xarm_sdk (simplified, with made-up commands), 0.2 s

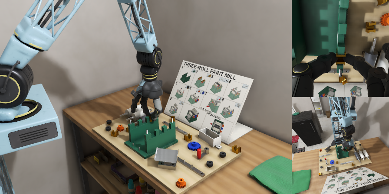R 590 70 118, 0 5 -100, -20 98 5, 13, tips 0 -19 176, 30 95 176, 0 17 178, -30 96 176. Base. Camera 84 -971 720, 39 83 -41, 89 -45 -6
arm.set_servo_cartesian([589.5, 69.9, 117.7, 177.2, 0.3, -168.3])
arm.set_gripper_position(70)
arm.move_thumb(0.0, -18.8, 175.9)
arm.move_index(30.3, 95.5, 175.9)
arm.move_middle(0.0, 17.1, 177.6)
arm.move_ring(-30.3, 95.9, 175.7)
base.move(0.0, 0.0, 0.0)

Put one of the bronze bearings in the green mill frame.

arm.set_servo_cartesian([589.5, 70.1, 117.0, 177.2, 0.3, -168.3])
arm.set_gripper_position(98)
arm.move_thumb(0.0, -23.0, 175.9)
arm.move_index(30.3, 96.5, 175.4)
arm.move_middle(0.0, 20.6, 177.6)
arm.move_ring(-30.3, 96.8, 175.3)
